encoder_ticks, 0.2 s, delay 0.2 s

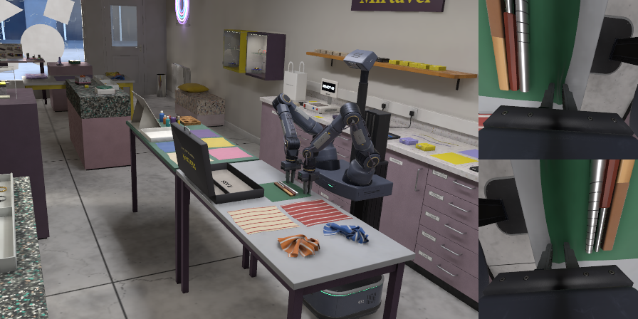R joints 12 46 41 121 -65 53 -14, 358 -86 863, 0 0 -100, 100 0 0, 22. L joints -6 38 17 122 -49 40 -27, 360 95 863, 0 0 -100, -100 0 0, 15. Torso joints 518. Base. Camera 1746 2031 1774, -43 -85 -30, -90 43 4
2183,2570,2509,3428,1313,2654,1892,22,1984,2481,2237,3432,1488,2501,1740,15,518,0,0,2048

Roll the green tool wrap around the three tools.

2182,2573,2506,3423,1312,2655,1890,14,1988,2485,2236,3427,1488,2502,1734,9,518,0,0,2048
